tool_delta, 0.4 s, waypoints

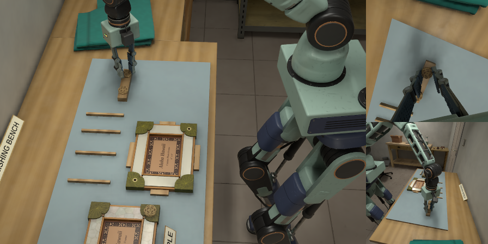R -190 985 1125, 0 100 0, 83 0 55, 27. Base. Camera 1037, -1 74 67, 100 1 0

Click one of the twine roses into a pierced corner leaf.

R493501475500500501492 B500500500
